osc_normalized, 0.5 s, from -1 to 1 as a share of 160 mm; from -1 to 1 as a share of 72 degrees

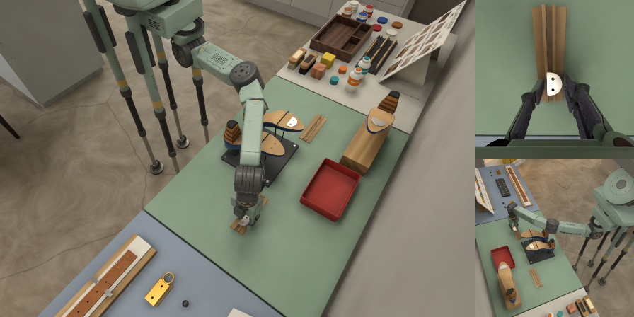R 770 -396 831, 0 0 -100, 100 -1 0, 38. Base. Camera 979 -734 1732, -33 47 -82, 82 58 0

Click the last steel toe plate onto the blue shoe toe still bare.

[0.000, -0.001, -0.008, 0.000, 0.000, 0.000, 0.67, 0.000, 0.000, 0.000]
